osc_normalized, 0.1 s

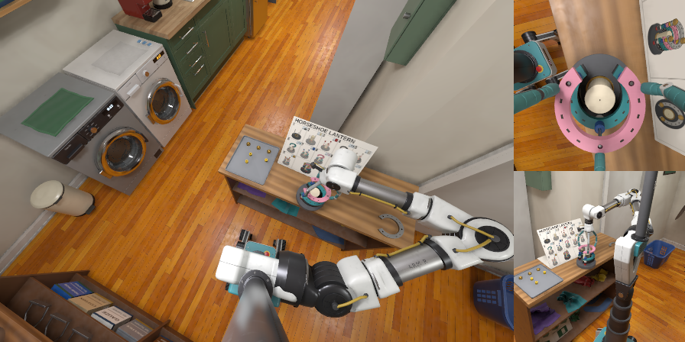R 418 -206 146, 0 0 -100, 60 -80 0, 122, tips 0 -67 200, 59 34 199, -58 34 200. Base. Camera 59 6 1014, 40 11 -91, 25 -97 -1

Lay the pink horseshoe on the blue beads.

[0.002, 0.000, -0.006, 0.000, 0.000, 0.000, -0.22, 0.000, 0.000, 0.000, 0.000, 0.000, 0.000, -0.010, -0.004, 0.006, 0.000, 0.000, 0.000]
